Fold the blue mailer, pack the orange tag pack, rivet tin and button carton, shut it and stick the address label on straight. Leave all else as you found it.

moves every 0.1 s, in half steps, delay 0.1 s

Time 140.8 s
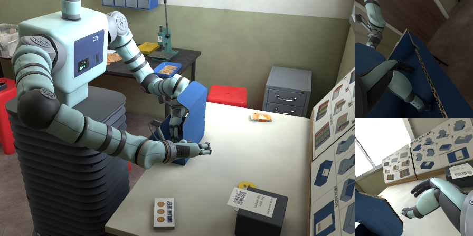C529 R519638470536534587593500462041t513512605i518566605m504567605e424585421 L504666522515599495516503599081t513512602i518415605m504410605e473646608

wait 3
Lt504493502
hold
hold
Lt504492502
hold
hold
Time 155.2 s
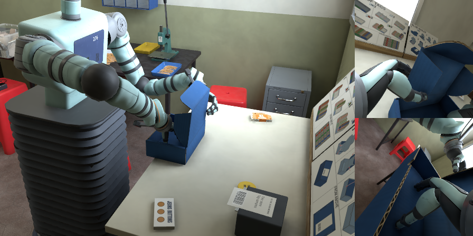C529 R500666510515599493555497583081t513489603i518590604m504590605e456577443 L527638527467534412407500536036t513491604i517444604m504442605e462651611

Rt507508503 L500500496t500493500i500503500m500503500
L499498496t500493499i500503500m500503499
L499498496t500493499i500503500m500503499
Rm502504500 Li500504500m500503500
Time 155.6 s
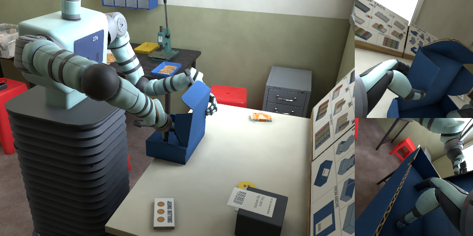C529 R501666510515599493555497583081t513489603i518590604m504590605e455577443 L527638526467534412407500536028t513486604i517446605m504445604e462651611

Rt506508502 L499500496t501494500i500505500m500503501
Lt501493499i500506499m500503500
Ri500499500 Lt501491499i500507498m500504499
Lt501490499i500507498m500504499
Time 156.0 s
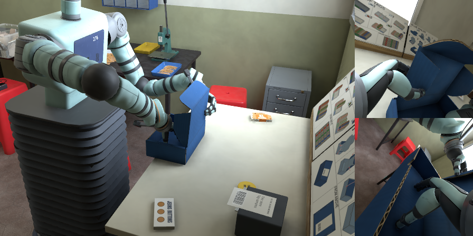C529 R500666510515599493555498583081t513489603i518590604m504590605e456577443 L526638526467534412407500536022t513483604i518449604m504449604e462651610

L502498499t501490498i500507498m500504499
Lt501490498i500507498m500504499
Rt506509502m502503500 Lt501490498i499508498m500504499
Lt500490498i499508498m500504499
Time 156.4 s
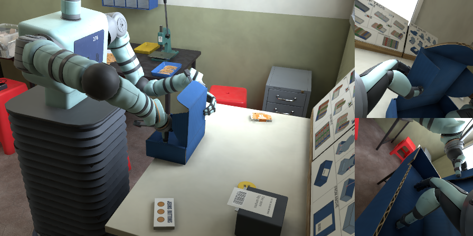C529 R500666510515599493555498583081t513489603i518589604m504590605e456577443 L526638526467534412407500536009t514476603i517455604m504453603e462651610

Lt500490498i499509497m500504499
Lt500490497i500509497m500505499
Ri499499500m502503501 L503500501t501489497i500509497m500505499
Rt506507501 Lt501492498i500507498
Rt506506501i500497500 Lt500495499i499504499m500502500
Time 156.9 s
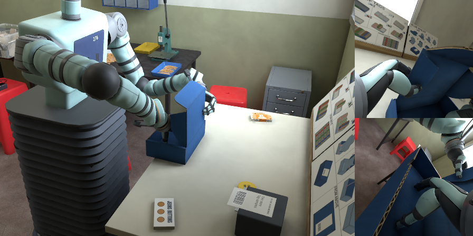C529 R500666510515599493555498583081t513490603i517589604m504591605e456577443 L527638526467534412407500536004t513474603i518458604m503457603e462651610

Rt506505500i500497501m502502501 Lt500498500i499502500
Rt506504500i500500501 Lt499500500i500501500m500500501
Lt499501500
Ri501501500m502501501e494532496 Li501500500
Rt507504501i501501499e484552485
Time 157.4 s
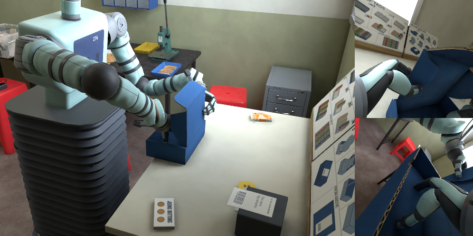C529 R500666510515599493555498583081t513489602i517588605m503591605e455578442 L527638526467534412407500536007t513476604i518457605m503456605e462651610

R498524501e469576473 Lt500500501
Ri501503499m502501501e460592472 Li499500500m500499500
Re454600479 Lt500501500i499499500
Rt506505501i501504499e450606486
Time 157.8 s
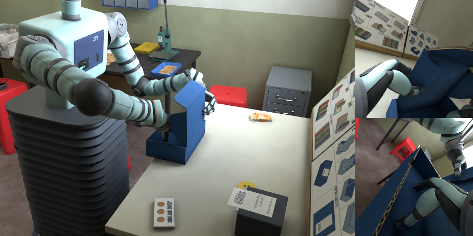C529 R501666510515599493555498583081t513488602i518587605m504590605e448592437 L527638526467534412407500536009t513478605i518456605m503456605e462651610

Ri500503499e445612497
Ri500502499e443616508
R498524501e441616524
Ri500499500e439618537
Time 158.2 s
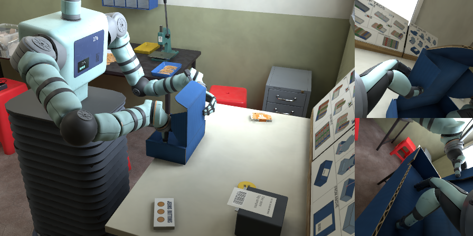C529 R500666510515599493555498583081t513489602i518590604m503590605e436614437 L527638526467534412407500536012t512479604i517455605m503455605e462651610

Rt505505501e439616554
Re440612569
Ri500502499m502501500e456580559
Rt504505500i500503499
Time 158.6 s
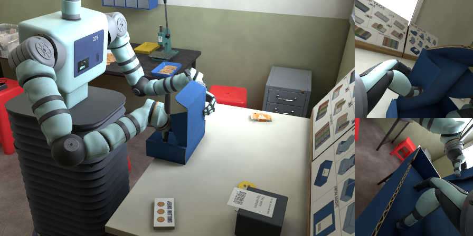C529 R500666510514599493555497583081t513489602i518587605m503590606e427634449 L527638526467534412407500536012t512479604i517455605m503455605e462651610

R497524499
Ri500503499
Rt504505501m502500501
Rm502499501
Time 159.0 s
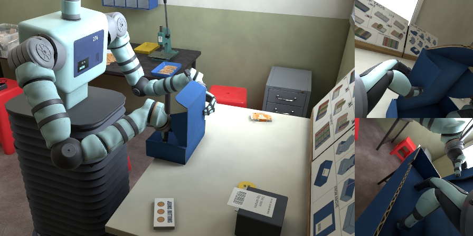C529 R500666510514599493556498583081t512489601i518590604m503591605e426634449 L527638526467534412407500536012t512479604i517455605m503455605e462651610

Rt504506502
hold
Rt504507502m502498502
L500498500t500499500
L499498503t500499500
Ri501500500 L498498505t500501500i500499500m500499500
Ri500499500 L498498507t500502500i500498500m500498500
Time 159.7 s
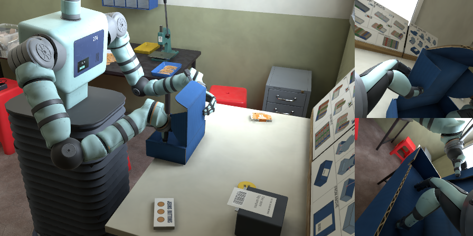C529 R500666510515599493556498583081t512489602i518590604m503591605e426635449 L526638526467534412407500536014t512480604i517454605m503454605e462651611

Rm502498501 L503496520t500503500i500498500m500498500
Rm502497501 L509494541t500502500i500498500m500498500e499498526
R498512501 L515492563503502497500t501506500i500488500m500489499e503492542
R496486500t504507502 L516490579509504490500t501512500i500480499m500485499e511484558
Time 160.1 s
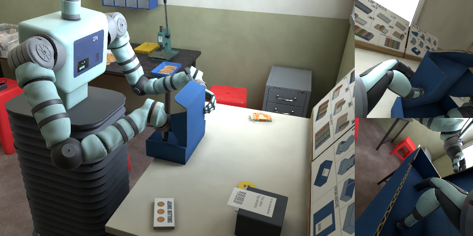C529 R500666510514599493556498583081t512489602i518590604m503591605e426634449 L527638533467535412407500536021t512483604i517450606m503450606e462650617

R492452503 L515488582514508486500t501515500i500478499m501481499e514480561
R489414504t500500501m500499500 L508490567518510480500t500516500i500481500m500480500
R477406513499496496500t497496500m499501499 L503490550523512475500t500516499i500484500m500481500
R461424527494486489500t497495499 L501492542524512474500t500512498i500486499m500482500
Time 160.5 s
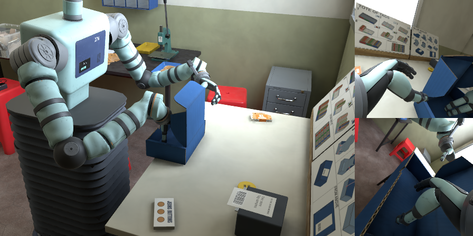C529 R499654511515599493555498583081t515494604i518589604m505588606e430629445 L531637549467549419409508542063t513501605i518424605m503426605e465645629

R450450538491478482500e506494500 L503494542524512474500i500490499m500487500
R444476544489474481500m499501500e495512510 L504496541524512474500t500503499i500493499
R443498547489474481500 L503496542524512474500
R443516549488474479500 L503496542524512474500
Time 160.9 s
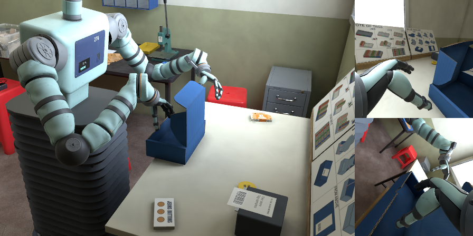C529 R487645521531594489538498592081t513490603i518589604m503590605e430630446 L532636560474572436417518553081t513510603i518410604m503411605e468640636

R454534538489478483500 L502496540523510476500
R477556519495486491500 L502494540523510476500
R501558502 L502496540524512474500e503484520
R520536491 L502496540524512474500e501486519
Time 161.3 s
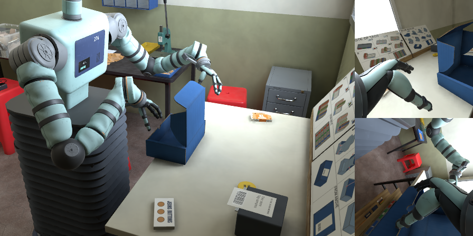C529 R482656526540591488528500596081t513490603i518589604m503590605e423636449 L533636570484586452426522564081t513510603i518410604m503410605e469636643

R533516486 L501496538523510476500e499486520
R544504482 L502496533520510480500
R550498479 L500496523514508486500
R550498479 L498498511508504493500
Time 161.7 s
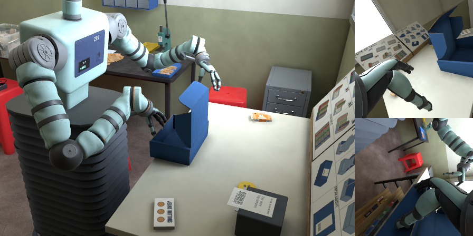C529 R490658522540591488528500596081t513490603i518589604m503590605e427634448 L534636577495593465434523572081t513510603i518410604m503410605e468633647

R550498479
R549496478
R550496479
R550498479e524490506
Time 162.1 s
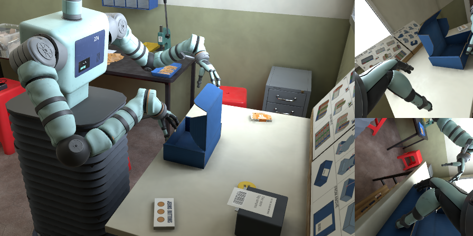C529 R502658518540591488528500596081t513490603i518589604m503590605e432629448 L534636578496594467435523573081t513510603i518410604m503410605e468633647

R550498479e522492509
R552496479499500498500
R548496480
R542498482
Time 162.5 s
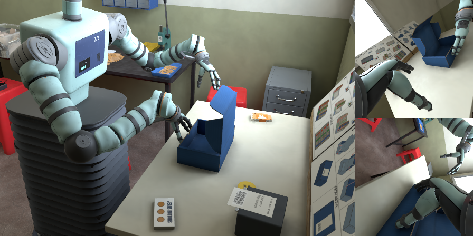C529 R515658513540591488527500596081t513490603i518589604m503590605e438627450 L534636578496594467435523573081t513510603i518410604m503410605e468633647

R533496486
hold
hold
hold
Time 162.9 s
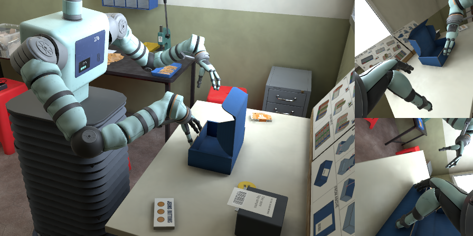C529 R520658511540591488528500596081t513490603i518589604m503590605e440625450 L534636578496594467435523573081t513510603i518410604m503410605e468633647

R497498499
hold
L497496497
L494496496
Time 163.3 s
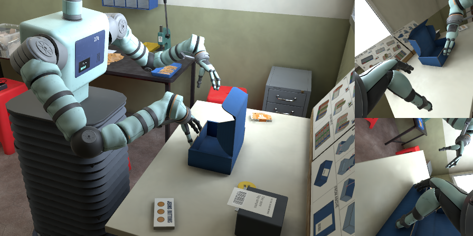C529 R520658511540591488528500596081t513490603i518589604m503590605e440625450 L534636578496594467435523573081t513510603i518410604m503410605e468633647

hold
L497496499
hold
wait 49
R480482497t500504502i500495502m500495500
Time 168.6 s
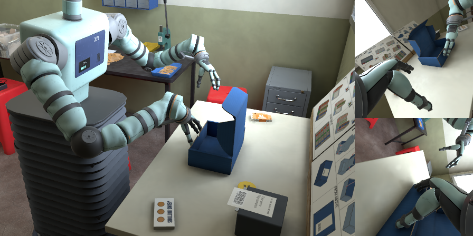C529 R520658511540591488528500596081t513490603i518589604m503590605e440625450 L534636578496594467435523573081t513510603i518410604m503410605e468633647

R463466492
R457452469
R456442444
R454444432503504501500
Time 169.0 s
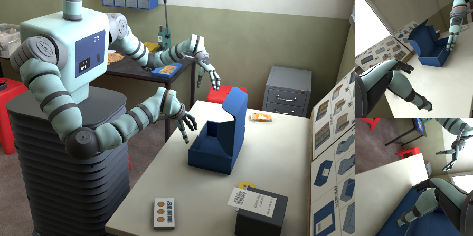C529 R512650507541590488528500596079t513493604i518585606m503585605e434621441 L534636578496594467435523573081t513510603i518410604m503410605e468633647

R451454424507510502500
R451466420510518503500e427482448
R450478416512526504500
R450486416514528503500
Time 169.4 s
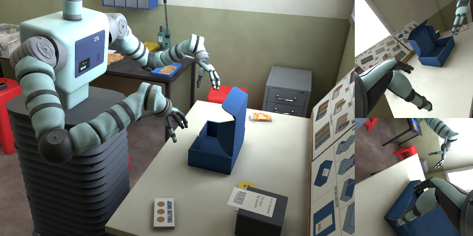C529 R502641490539592489538495593079t513494605i518585606m503585605e419616429 L534636578496594467435523573081t513510603i518410604m503410605e468633647

R450490416514530503500
R450492416515532505500
R450492416515532505500e409474478
R451494418515532505500
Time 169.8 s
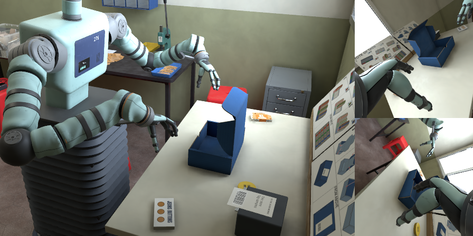C529 R491640471534594491558487580079t513494605i518585606m503585605e398610422 L534636578496594467435523573081t513510603i518410604m503410605e468633647

R451494418514532503500
R451492418514532503500
R450492416514530503500e420460497
R450492416514530503500e425464504
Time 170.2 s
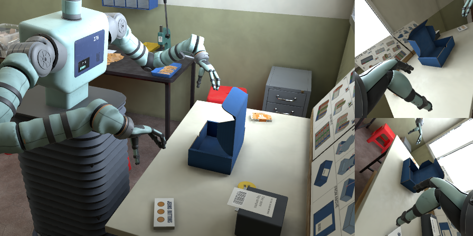C529 R479638451529596495578479559079t513494605i518585606m503585605e378601420 L534636578496594467435523573081t513510603i518410604m503410605e468633647

R451492418514532503500e433468510
R451492418514532503500
R451494418515532505500
R451492420515532505500
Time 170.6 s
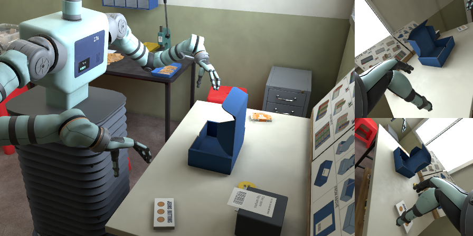C529 R468637432526597500590476536079t513494605i518585606m503585605e364595423 L534636578496594467435523573081t513510603i518410604m503410605e468633647

R453492424512528504500
R462494437510522503500
R473496457507518502500
R485498478
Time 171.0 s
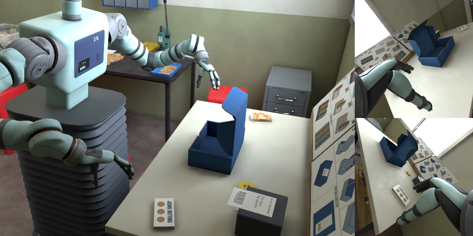C529 R460636419524597504595475518079t513494605i518585606m503585605e357594426 L534636577496594467435523573081t513510603i518410604m503410605e468633647

hold
hold
hold
hold
hold
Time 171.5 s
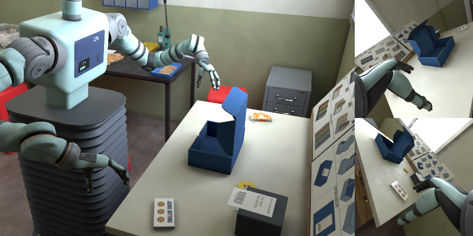C529 R459636418524597504596476517079t513494605i518585606m503585605e356594427 L534636577496594467435523573081t513510603i518410604m503410605e468633647

R496496501
hold
R497496503
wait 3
B503506500
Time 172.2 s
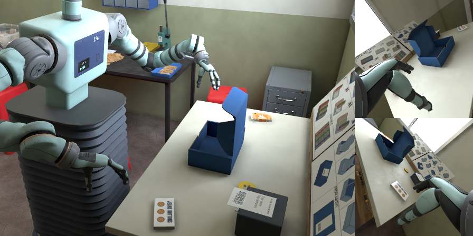C529 R459636418524597504596476517079t513494605i518585606m503585605e356594427 L534636577496594467435523573081t513510603i518410604m503410605e468633647

B509518501
B515529501
B520539502
B523547503
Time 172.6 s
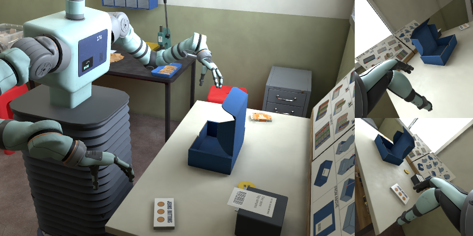C529 R466636425524597504595475517079t513494605i518585606m503585605e366594435 L541635584496594467435523573081t513510603i518410604m503410605e478633656

B526552503
B527554502
B526552502
B524548502
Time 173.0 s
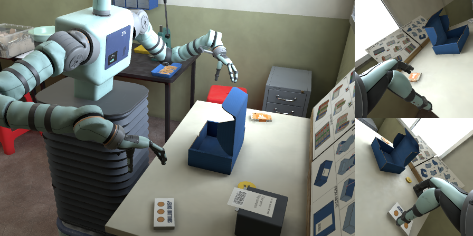C529 R487636444524597504595476518079t513494605i518585606m503585605e386594453 L560636604496594467434523572081t513510603i518410604m503410605e496633675

B520541502
R495498498 B516531502
B510520501
B504509500
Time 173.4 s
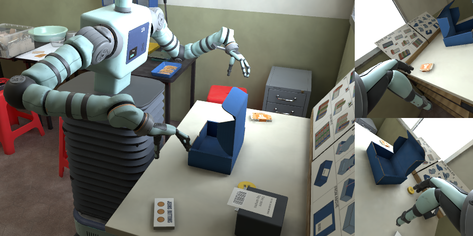C529 R502635458524597504595476518079t513494605i518585606m503585605e398594464 L574637619496594467434523572081t513510603i518410604m503410605e507633686

hold
hold
hold
hold
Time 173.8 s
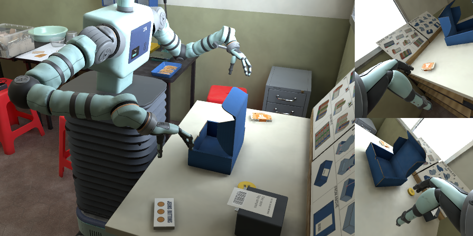C529 R501636457524597504595475518079t513494605i518585606m503585605e398594464 L573636618497594467434523572081t513510603i518410604m503410605e507633686

hold
hold
hold
hold
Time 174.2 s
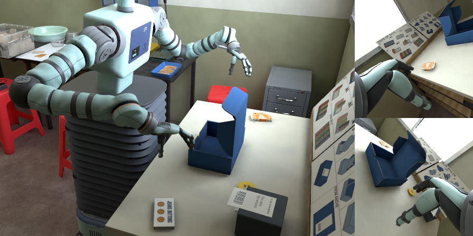C529 R502636457524597504595476518079t513494605i518585606m503585605e398594464 L574636618497594467434523572081t513510603i518410604m503410605e507633686

L505498483504508494500t500496502i500501501
L513502466510516486500t500491502i500504501m500502500
L517504452512520481500t500497501i500502501
L517504445514522478500i500502501m500504500
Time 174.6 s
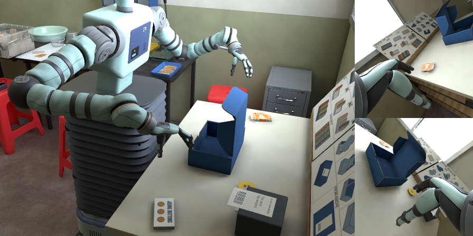C529 R502636457524597504595476518079t513494605i518585606m503585605e398594464 L577637611502596473444523579080t513505605i518413605m503412605e513633682

L517502445515522478500
L517502445515524478500e537502453
L519502445515524478500e535502449
L519502445515524478500e534498452
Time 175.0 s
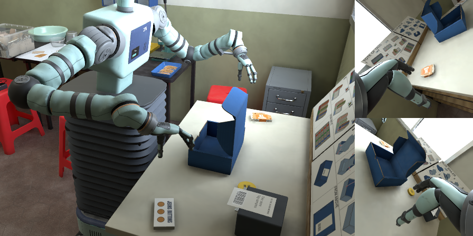C529 R502636457524597504595476518079t513494605i518585606m503585605e398594464 L581638599514598484463521591080t513507604i518414605m503415605e521633672

L518504447515524478500e530496453
L517504445515524476500
L517504445515524476500
L518504447514522478500
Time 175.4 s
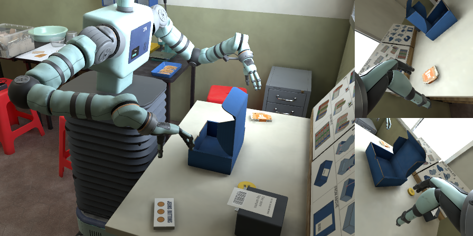C529 R502636457524597504595476518079t513494605i518585606m503585605e398594464 L586640588527596491482515597080t513507604i518415605m503415605e528632662

L519504447514522478500
L518508449515524478500
L517526452514522478500
L514542457510518481500
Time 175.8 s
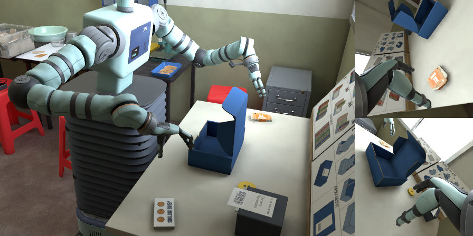C529 R502636457524597504595476518079t513494605i518585606m503585605e398594464 L591644575543590496504503600080t513507604i518415605m503415605e532630651

L507548476507512489500
L501544496
L497526503
L497508503
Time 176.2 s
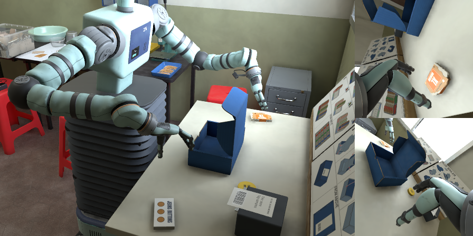C529 R502636457524597504595476518079t513494605i518585606m503585605e398594464 L593653571547588496509499600080t513507604i518415605m503415605e530632649

hold
hold
L499496503
hold
L499496504
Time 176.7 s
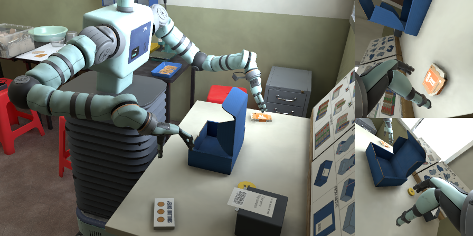C529 R502636457524597504595476518079t513494605i518585606m503585605e398594464 L592653571547588496509500600080t513507604i518415605m503415605e530632649

L500496506
L500496506
hold
hold
